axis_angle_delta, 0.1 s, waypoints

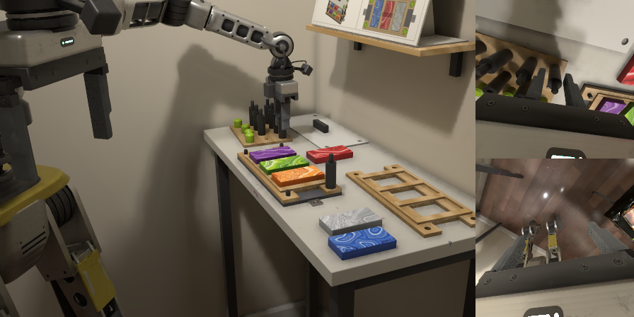R 348 -205 295, 0 0 -100, 0 -100 0, 110. L 317 648 49, 1 0 -100, 64 -77 1, 33. Base. Camera 701 -591 465, -36 86 -37, 93 37 -5

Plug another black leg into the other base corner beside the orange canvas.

right position: 0.0 0.1 0.0
left position: 0.0 0.0 0.1; rotation: 0.55 0.07 0.84 0.6; gripper: 1.3
base: 0.0 0.0 0.0
